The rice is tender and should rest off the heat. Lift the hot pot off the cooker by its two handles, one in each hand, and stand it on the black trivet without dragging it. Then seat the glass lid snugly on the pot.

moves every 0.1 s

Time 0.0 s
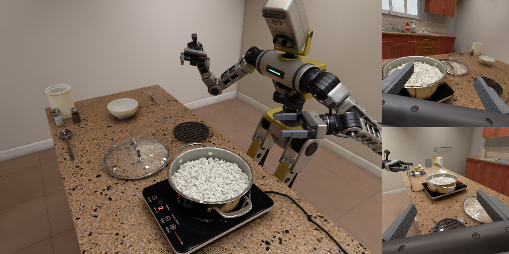C531 R503596550502513401403478495110e534651619 L567608435401507509509508599110e679640456

hold
hold
L499500497498499500500
L498499494496498501500
L497497490494497502500
L497496486492495503500
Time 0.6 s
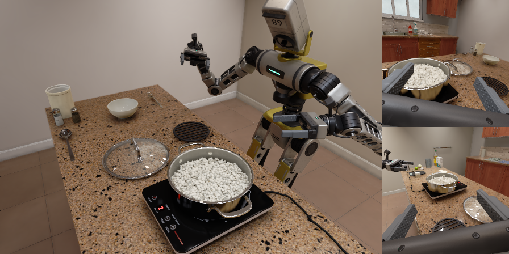C531 R503596550502513401403478495110e534651619 L566607432400506506506514599110e678640455

L496495482489493504500
L495494478486492504500e492505496
L495492475483491504500e490506495
L495490472481489505500e491505495
L496488471479488505500e491504494
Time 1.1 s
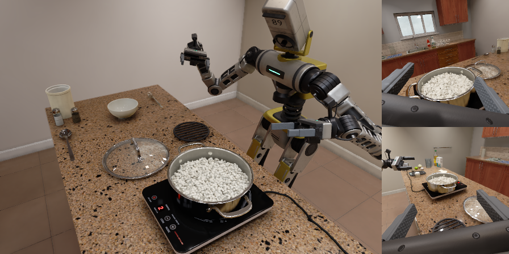C531 R503596550502513401403478495110e534651619 L564604419401497489489541591110e674642452

L497485470476487504500e490503493
L497483469473485504500e488503493
L498480470471484504500e487504492
L499477471469483504500e486503491
L500475473467483503500e485502491
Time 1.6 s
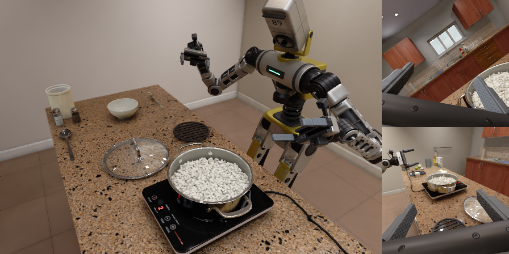C531 R503596550502513401403478495110e534651619 L562593403408477468463578551110e667644448

L500472477465482502500e484502491
L501470481462480501500e483502490
L500469487460479501500e483501490
L499469493459479500500e482500490
L498469500457479499500
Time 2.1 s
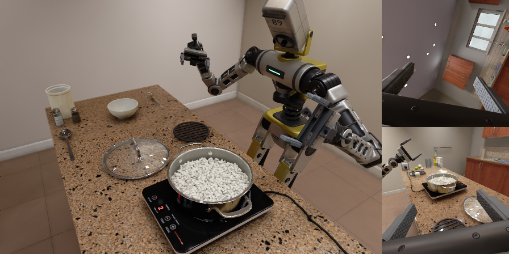C531 R503596550502513401403478495110e534651619 L562576394422448464457585470110e658644442

L496470506456478498500
L493473512455477498500
L490477518453478498500e481496490
L487482523452478497500e483494490
L483488526452478496500e484492489
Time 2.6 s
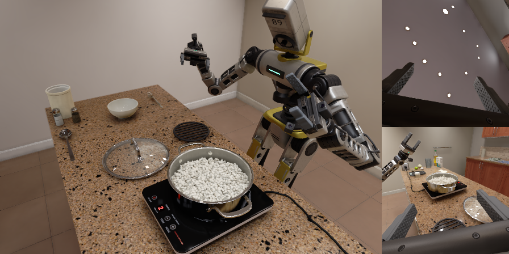C531 R503596550502513401403478495110e534651619 L557562402431428490489525404110e648641436

L480495527451479495500e485491489
L477503527450480495500e485490490
L474510526450482495500e486489491
L473518523451483494500e487488491
L473525517451484493500e489487491
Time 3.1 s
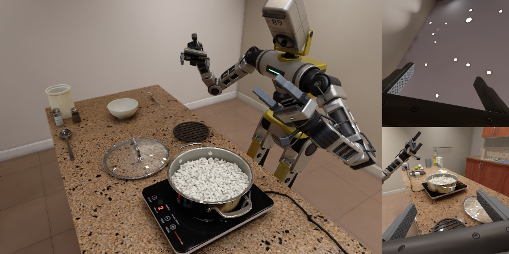C531 R503596550502513401403478495110e534651619 L544565416422444527522435427110e640636431

L474530511452486491500e489487492
L476534504453488490500e490486492
L479538497455490489500e491486493
L483540490457491488500e491486493
L487540483459493487500e493486494
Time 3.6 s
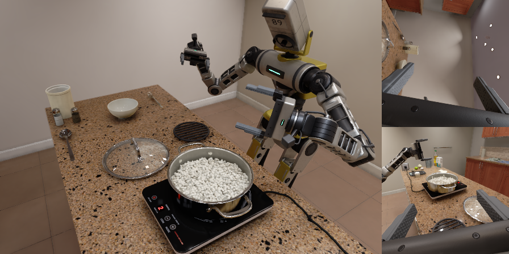C531 R503596550502513401403478495110e534651619 L532585417408492538513401510110e634629427

L492538478461494486500e494486494
L497536473464495485500e495487495
L502534470467496484500e496488496
L507530468470496484500e496488496
L511526468473497484500e497490497
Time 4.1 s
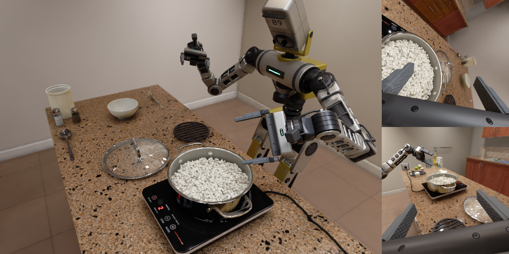C531 R503596550502513401403478495110e534651619 L531604402410540519484430570110e631622424

L514523468477498484500e497490497
L515519469480498485500e498489497
L517515471482498485500e498491498
L518512475485498486500e498492498
L516509478487498488500e499495499
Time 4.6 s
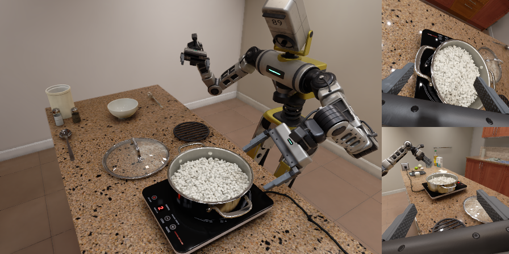C531 R503596550502513401403478495110e534651619 L539613387424565498468465588110e630617423

L515507481489498490500e499494498
L513506485492499491500e499496499
L511503488494499493500
L508502492496499495500
L505501495498499497500
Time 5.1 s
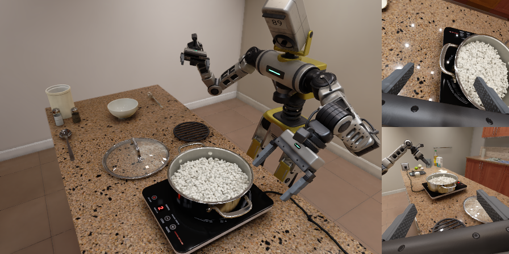C531 R503596550502513401403478495110e534651619 L546617378437576484462487591110e630614422

hold
hold
R500501495501502498460 L499500500500500500460
R499503489502504495460 L499501500500500500460
R499504483504507491460 L499502499500500500460
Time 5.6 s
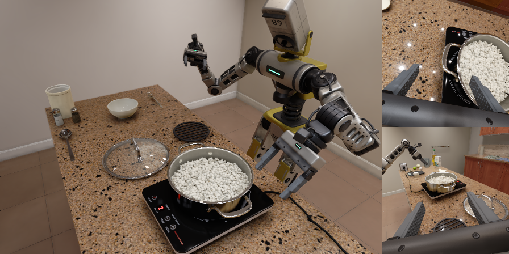C531 R502597547500515401402482498070e534651619 L547617377438577483461488591078e629614422

R499505478505510488461 L498502499500500500460
R498507474505511487500 L498502500500500500463
R498508472505511486500 L498502500
R499507472505511486500 L498503500
R499507472506511486500e487492483 L498503499
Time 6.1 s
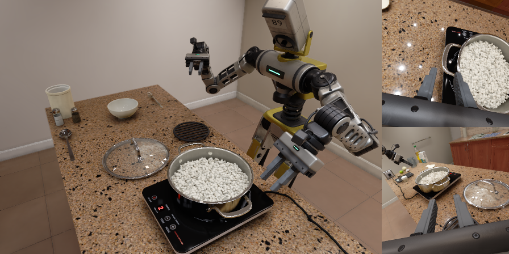C531 R502600533485527405402506517031e529648617 L546618377438577483461488591032e629615422

R499508472506511486500 L498503499
R499509471506511486500 L498503499
R499509471505511486500 L497503500
R499508472505511486500 L497502500
R499508472506511486500 L498502499
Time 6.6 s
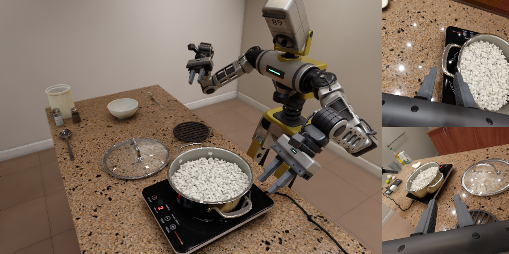C531 R501605517475542413412528539031e522642604 L544620377438577483461488591032e628615422

R499509472506511486500 L498503499
R499509472506511486500 L498503499
R500509472506511486500 L498503499
R500509473505511486500 L498503499
R500509473505511486500 L498503500
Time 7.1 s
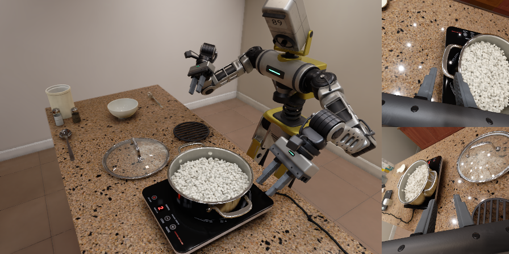C531 R501610501472559424433544559031e518636586 L543621376438577483461488591032e627616422

R500510474506511486500e502490466 L497503500
R501510474506511487500e500486472 L497503499
R500510472506511487500e498481477 L497503499
R499511470505510487500e502482474 L497504500
R499514462504508490500 L495506499
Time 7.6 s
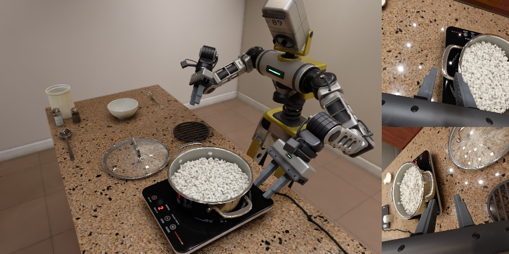C531 R500616486475574438459550576031e518627570 L542623376438577483461488591032e626616423

R499517454502505494500 L494507498
R497520453501502497500 L494508498
R496521458 L494508498
R496518468 L494508499
R496515479499500501500 L495506499
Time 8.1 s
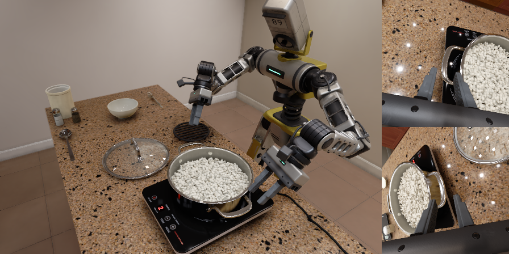C531 R499626463477577441467550580031e524622555 L538628375438577483461488591032e624617423

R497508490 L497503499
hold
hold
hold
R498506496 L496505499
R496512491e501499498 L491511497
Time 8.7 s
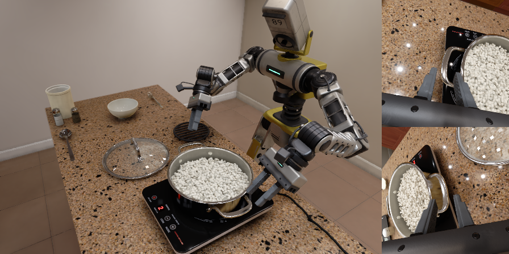C531 R498629460476577441466551579031e526622554 L537629374438577483461488591032e623618423

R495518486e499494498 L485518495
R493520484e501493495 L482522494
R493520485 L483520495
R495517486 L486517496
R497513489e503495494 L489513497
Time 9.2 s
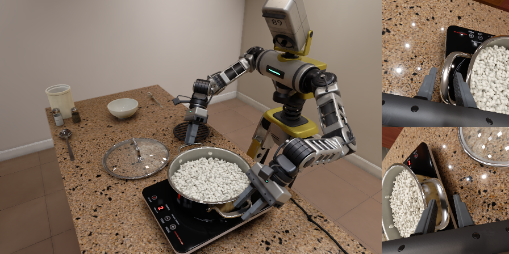C531 R495640452476577441466551579031e527620550 L529639372438577483461488591032e614620425

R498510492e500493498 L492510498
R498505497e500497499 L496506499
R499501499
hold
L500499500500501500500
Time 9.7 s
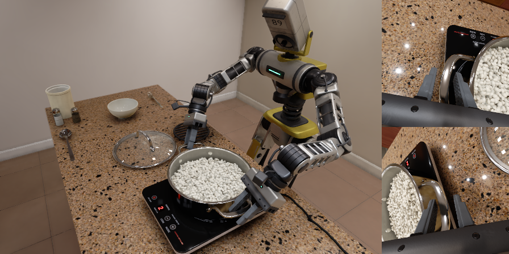C531 R494642450476577441466551579031e528618549 L526642371438577483461488591032e612621426

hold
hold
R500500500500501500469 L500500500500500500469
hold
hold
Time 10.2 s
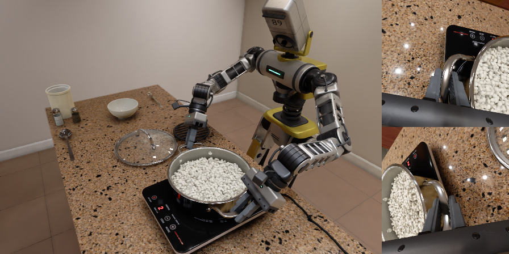C531 R494642449476576440467551579015e528618549 L526642371438577484462488592016e612621426

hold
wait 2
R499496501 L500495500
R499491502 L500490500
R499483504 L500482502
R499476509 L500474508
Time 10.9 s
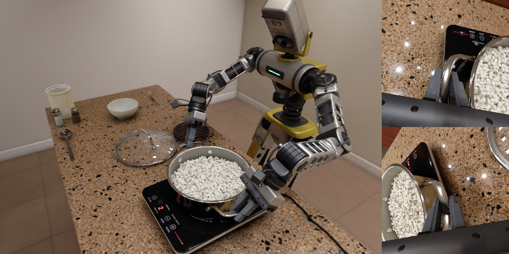C531 R494640450477577441467551580015e527617549 L526640372440578484461488591016e611620426

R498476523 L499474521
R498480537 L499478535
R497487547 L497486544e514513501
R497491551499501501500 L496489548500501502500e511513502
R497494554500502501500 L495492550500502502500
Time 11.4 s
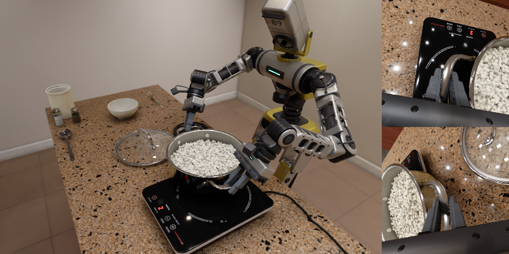C531 R492636471476577441468551580015e519624566 L523636393439578484462489592016e617624426

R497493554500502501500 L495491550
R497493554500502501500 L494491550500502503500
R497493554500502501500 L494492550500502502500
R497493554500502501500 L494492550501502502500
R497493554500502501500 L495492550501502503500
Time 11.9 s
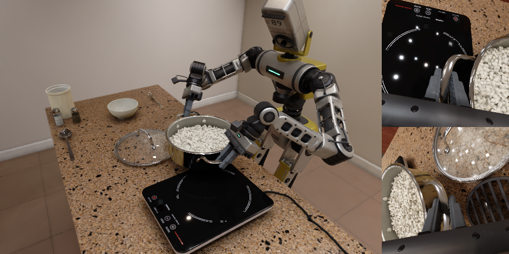C531 R491635500474577441470551580015e515631591 L519635420439578486465489593016e616628427

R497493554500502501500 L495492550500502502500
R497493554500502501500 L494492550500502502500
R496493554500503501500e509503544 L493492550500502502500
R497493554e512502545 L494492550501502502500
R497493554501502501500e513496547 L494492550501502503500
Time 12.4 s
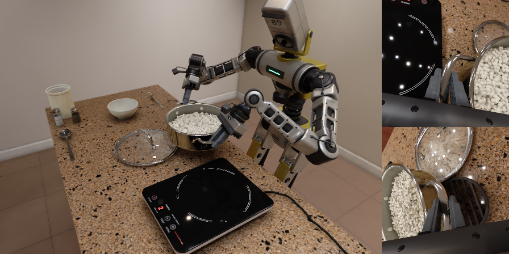C531 R489635528473577442472552581015e519633616 L516635448439578487467489594016e607631432

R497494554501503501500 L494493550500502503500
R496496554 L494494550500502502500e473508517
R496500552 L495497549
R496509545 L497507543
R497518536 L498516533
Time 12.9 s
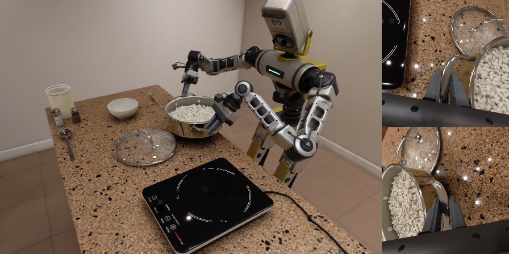C531 R487640554472577442473552581015e532629642 L512640474438578488469490594016e594636441

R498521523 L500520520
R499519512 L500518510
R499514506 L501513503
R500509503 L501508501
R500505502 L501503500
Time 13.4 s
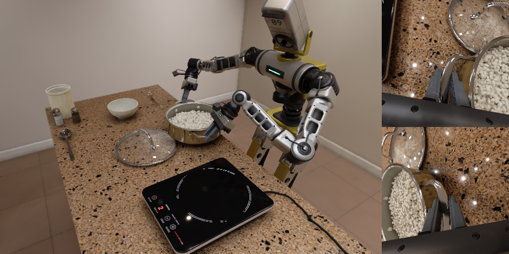C531 R487650559472576442473552581015e539629649 L512650478438577489469489595016e596642444

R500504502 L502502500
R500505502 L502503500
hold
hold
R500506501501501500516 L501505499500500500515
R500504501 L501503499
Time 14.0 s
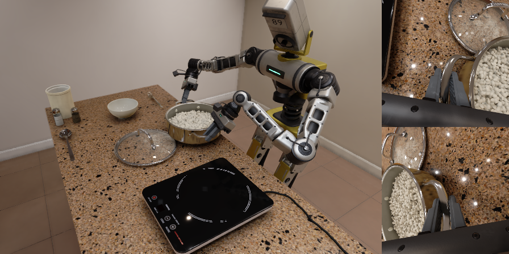C531 R487650559471576442473552581020e539629649 L512650478437576489469488594016e596642444

R500502501 L501502499
R500496500 L499497500
R499492504 L497490499
R498488507 L492483496500501500500
R497486509 L482477492499504501500
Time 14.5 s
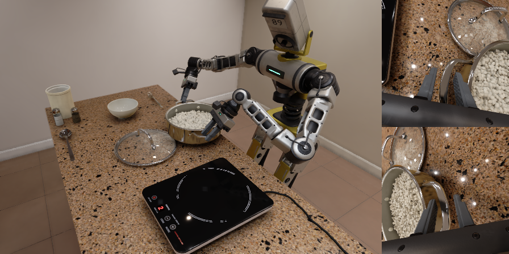C531 R486647561471576442474551582031e539627650 L510646477437577489470489595031e594640444

R498486509 L472473489497508503520
R499489507 L465475491495512505500
R500492506 L461480493493515506500
R502494507 L461486497493516506500
R503495508 L464490500493516506500
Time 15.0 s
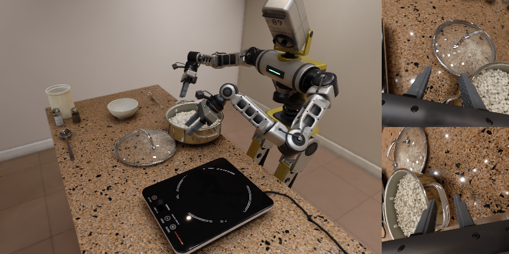C531 R486642565471576443474551582031e541622653 L491635472429570498493497600051e586631444

R504496509 L467494504493517507500
R505497509 L468498507493517507500
R506497510 L470501509493516506500
R508497511 L472504510493516506500
R509498512 L474507512493517506500
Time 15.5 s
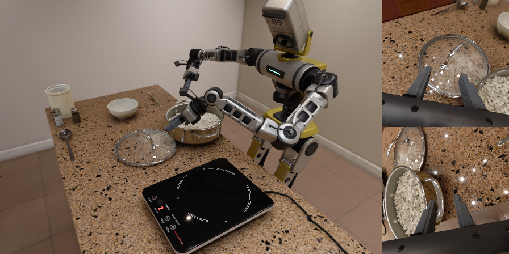C531 R489640570471576442474551582031e546614659 L474634476423563512524511596051e579627448

R510499512 L475509513493516507500
R511499513 L477512513493515506500
R510499514 L479513512494515505500
R508500511 L484509508495512505500
R506501508 L490507505497508504500
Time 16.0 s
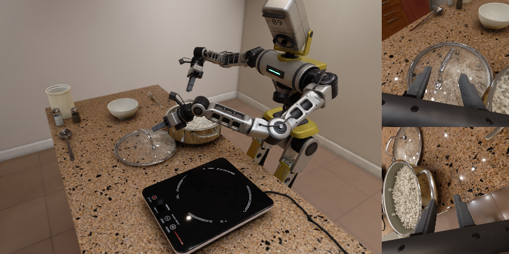C531 R494639577471576442474552582031e554624660 L462639482422557527548525584051e574626454

L495504503
R501500501
L500500500499500500500
hold
L499500500
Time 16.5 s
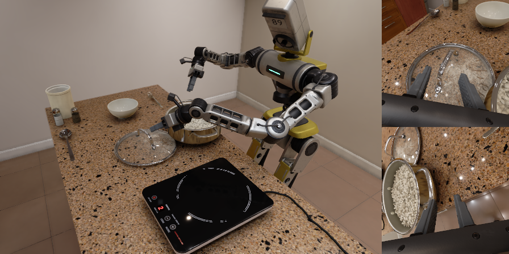C531 R495640578471576442474551582031e555626660 L461640483422556529550528582051e573626455

L495504503500499499500
L489508506500499498500
L482513508500498497500
L478516510500497498500
L479516509500498499500
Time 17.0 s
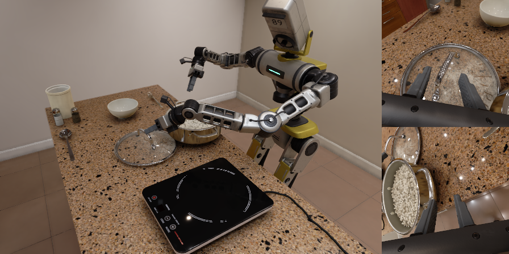C531 R495640578471576443474551582031e555626660 L453646486423558526549526584051e567623464

L482513506
L485510504
L489508504
L494504502
hold
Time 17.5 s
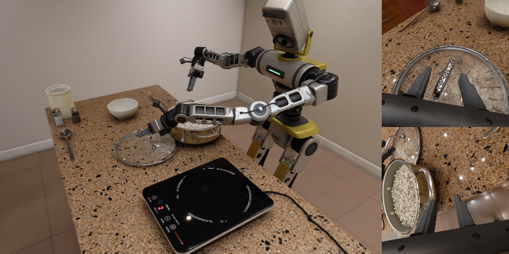C531 R495640578471576443474551582031e555626660 L446651489423559526548526584051e561619475

L500500500
hold
L500501500500500500460
L500500500500500500460
L500500500500500500460
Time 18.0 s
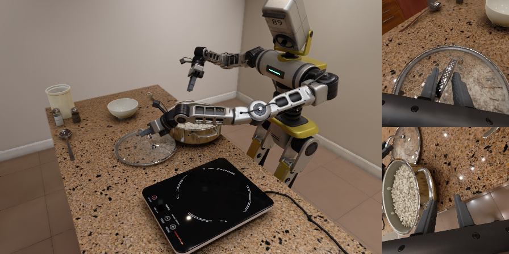C531 R495640578471576442474551582031e555626660 L446651489423559526548526584021e561618475

L500500501
hold
hold
hold
hold
L501499491
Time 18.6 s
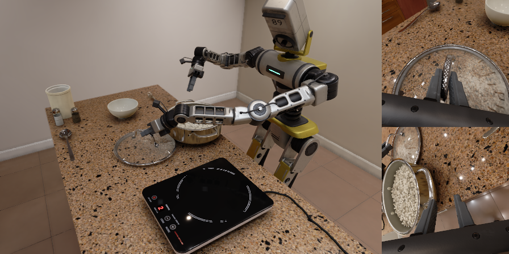C531 R495640578471576442474551582031e555626660 L446651489423559526548526584014e561619475

L503497482
L504494474
L503489473
L503482474
L503475475
